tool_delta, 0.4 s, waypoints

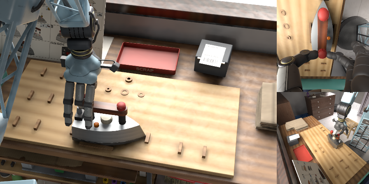R -166 924 900, 0 100 -2, -21 -2 -98, 21, tips 0 -25 157, 30 95 176, 0 20 160, -30 95 176. Base. Camera 1088, -1 71 71, 100 2 0

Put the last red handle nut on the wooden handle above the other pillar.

R499499515500500500485t500504499i500499500m500492496r500500500 B500500500
